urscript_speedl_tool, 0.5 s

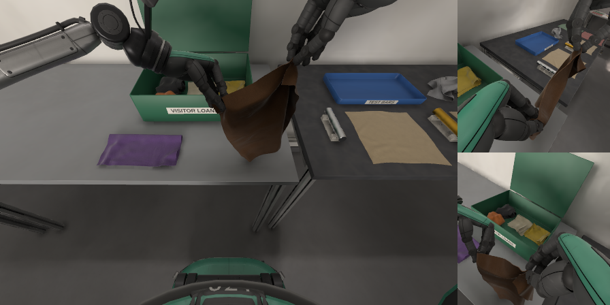R 124 149 321, -36 93 -10, -26 0 96, 0, tips 16 44 122, 21 57 125, 4 54 123, -13 52 122, -28 54 109. L -12 242 313, 54 69 -48, -59 -9 -80, 0, tips 14 -39 126, 20 -51 126, 5 -49 126, -13 -47 122, -27 -48 109. Base. Head 0 46. Camera 474, 0 81 59, 100 0 0

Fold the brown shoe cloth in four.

speedl(in_tool([-0.022, 0.002, 0.038, 0.01, 0.36, 0.00]), a=5) # right
rq_move(255) # right
set_thumb([0.000, 0.000, 0.000]) # right
set_index([0.000, 0.000, 0.000]) # right
set_middle([0.000, 0.000, 0.000]) # right
set_ring([0.000, 0.000, 0.000]) # right
set_little([0.000, 0.000, 0.000]) # right
speedl(in_tool([0.023, 0.019, -0.063, -0.10, -0.49, -0.02]), a=5) # left
rq_move(255) # left
set_thumb([0.000, 0.000, 0.000]) # left
set_index([0.000, 0.000, 0.000]) # left
set_middle([0.000, 0.000, 0.000]) # left
set_ring([0.000, 0.000, 0.000]) # left
set_little([0.000, 0.000, 0.000]) # left
set_base([0.000, 0.000, 0.000])
set_head([0.00, 0.00])
